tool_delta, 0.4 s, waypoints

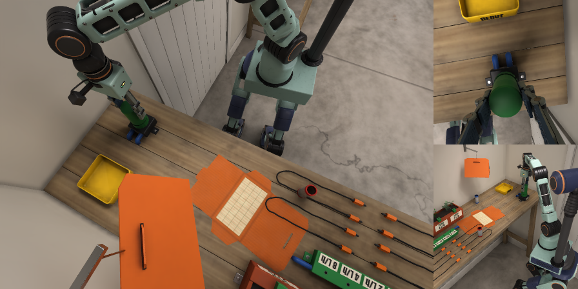R -284 555 322, -1 100 -1, -93 0 36, 50. Base. Camera 668, -3 94 34, 100 3 0

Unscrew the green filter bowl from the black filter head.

R501500499500500395491 B500500500
